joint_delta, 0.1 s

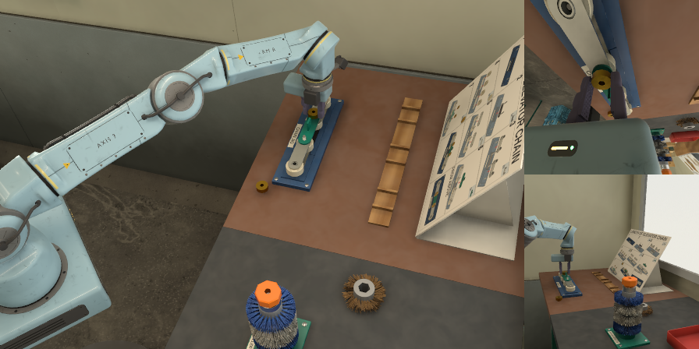R joints -12 80 -41 25 -110 -97 -9, 786 61 67, 0 0 -100, 56 -83 0, 26. Torso joints 582. Base. Camera 245 -833 1056, 26 61 -75, 87 -49 -10

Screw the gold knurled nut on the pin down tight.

R494495493517503508564474 B500500500
